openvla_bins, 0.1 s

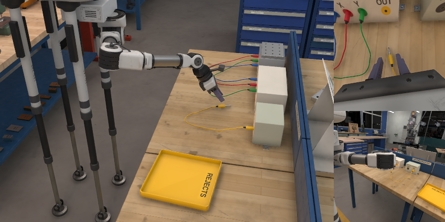R 245 -66 1747, 58 67 47, 4 55 -83, 36. Base. Camera 971, -1 -83 -55

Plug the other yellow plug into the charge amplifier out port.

129 133 132 128 128 128 84 128 128 128
